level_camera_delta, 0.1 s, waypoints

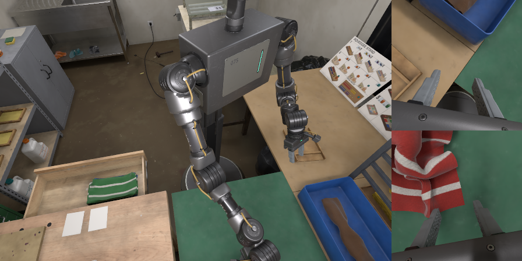R 164 992 106, -14 99 -5, -34 0 94, 54. L 445 863 532, 22 92 -32, -82 0 -57, 54. Base. Camera 1864, -3 77 63, 100 4 0

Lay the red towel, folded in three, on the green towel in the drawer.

R495515501500498500500 L500500500500500500500
